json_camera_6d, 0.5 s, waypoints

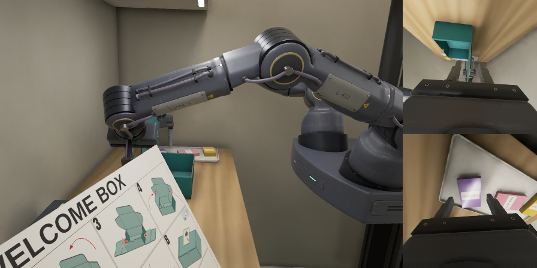R -173 44 1250, 2 99 16, 88 -9 47, 79. L -158 43 786, -1 42 91, -100 -3 0, 40. Base. Camera 1222, 4 -97 -26
{"right": {"position": [-0.173, 0.044, 1.250], "rotation": [-0.479, -0.128, 0.868, 0.877, -0.094, 0.471], "gripper": 0.079}, "left": {"position": [-0.158, 0.043, 0.786], "rotation": [-0.027, 0.906, -0.423, -1.000, -0.030, -0.002], "gripper": 0.040}, "base": [0.000, 0.000, 0.000]}

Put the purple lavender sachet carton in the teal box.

{"right": {"position": [-0.174, 0.071, 1.259], "rotation": [-0.479, -0.130, 0.868, 0.877, -0.093, 0.470], "gripper": 0.079}, "left": {"position": [-0.158, 0.043, 0.786], "rotation": [-0.027, 0.906, -0.423, -1.000, -0.030, -0.002], "gripper": 0.040}, "base": [0.000, 0.000, 0.000]}
